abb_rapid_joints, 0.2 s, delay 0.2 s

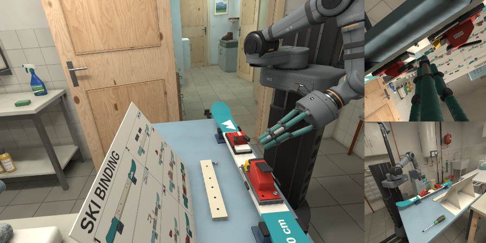R joints 18 -102 55 108 -77 76 -49, 455 173 117, 70 -44 -56, 43 89 -16, 20. Torso joints 844. Base. Camera 960 476 471, -49 -75 -45, -81 58 -7
MoveAbsJ [18.1,-101.8,55.4,108.1,-76.9,75.9,-48.9], vmax, fine, tool0;
g_MoveTo 19.8;
Set_torso [843.8];
Set_base [0.0,0.0,0.0];

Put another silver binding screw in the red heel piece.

MoveAbsJ [5.4,-97.4,76.6,97.1,-83.6,95.9,-39.0], vmax, fine, tool0;
Set_base [-0.1,-0.1,0.0];
